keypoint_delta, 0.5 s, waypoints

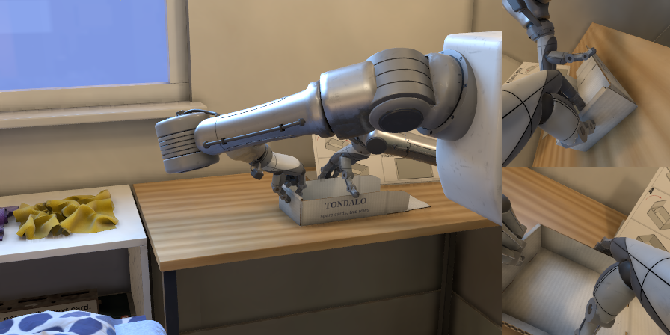R 218 494 1504, -21 96 -18, -31 11 94, 104, tips 6 -40 114, 25 133 120, 6 132 121, -11 133 118. L 97 490 1456, 10 93 35, -94 21 -28, 0, tips 17 -42 131, 18 -60 132, 7 -48 68, -11 -46 60. Base. Camera 1305, 0 27 96, 100 1 0

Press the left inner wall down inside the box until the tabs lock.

R499507503497503506497496507t499505503i500499500m500500500r500499500 L498515501505500500505499500t503471486i505527485m500500500r500500500 B500500500
